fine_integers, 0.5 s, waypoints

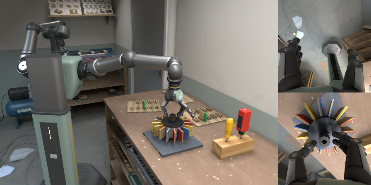R -295 -773 157, 2 0 -100, 3 -100 0, 44, tips 0 -32 145, 23 29 146, 0 30 147, -23 100 132. L 605 235 277, 1 0 -100, 0 -100 0, 126, tips 0 76 145, 23 -74 147, 0 -74 147, -23 -74 147. Base. Camera -1366 -728 678, 93 11 -35, 12 -99 -1
-29514,-77329,15726,-31369,-456,-259,4397,0,-3180,14501,2303,2867,14638,0,2987,14681,-2303,9952,13152,60531,23479,27711,-31403,11,-103,12610,0,7573,14486,2303,-7407,14654,0,-7407,14654,-2303,-7407,14654,0,0,0

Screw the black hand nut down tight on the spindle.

-29237,-77624,15776,-28847,-12550,-257,4306,0,-3144,14497,2303,2967,14638,0,3015,14677,-2303,10264,12880,60531,23491,27710,-31403,11,-99,12610,0,7574,14486,2303,-7409,14653,0,-7409,14653,-2303,-7408,14653,4,-1,-3
